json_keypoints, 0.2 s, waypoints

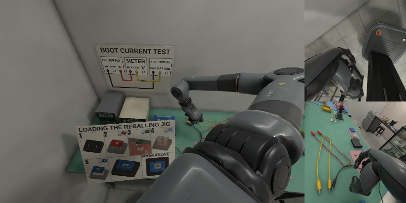R 244 -505 901, 5 -17 -98, -100 1 -5, 11, tips 17 27 107, 26 66 109, 6 44 75, -13 41 66. L 102 225 724, -66 -65 -39, 0 -52 85, 29, tips 17 -15 108, 27 -77 109, 6 -44 75, -13 -40 67. Base. Head -43 45. Camera 110 -56 1445, 52 -49 -70, -68 -73 0
{"right": {"points": [239.0, -484.0, 1018.7, 259.8, -505.0, 901.4, 229.0, -504.8, 899.9], "thumb": [17.2, 27.4, 107.2], "index": [25.7, 65.8, 109.0], "middle": [5.6, 43.7, 74.8], "ring": [-13.2, 40.7, 66.4]}, "left": {"points": [180.6, 302.6, 771.3, 102.1, 212.5, 744.8, 101.9, 237.9, 703.4], "thumb": [17.4, -15.2, 108.3], "index": [26.7, -77.0, 109.4], "middle": [5.6, -43.6, 74.9], "ring": [-13.1, -40.4, 66.6]}, "base": [0.0, 0.0, 0.000], "head": [-0.749, 0.777]}

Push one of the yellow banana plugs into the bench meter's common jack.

{"right": {"points": [238.7, -487.7, 1008.1, 261.6, -509.5, 891.3, 231.0, -512.2, 889.9], "thumb": [17.1, 27.4, 107.2], "index": [25.6, 66.2, 109.0], "middle": [5.6, 43.6, 74.8], "ring": [-13.5, 40.1, 65.9]}, "left": {"points": [180.5, 302.6, 771.4, 102.0, 212.4, 745.0, 101.9, 237.9, 703.3], "thumb": [17.5, -14.9, 108.6], "index": [26.7, -77.3, 109.2], "middle": [5.6, -43.7, 74.9], "ring": [-13.1, -40.3, 66.6]}, "base": [0.1, 0.0, 0.000], "head": [-0.747, 0.777]}
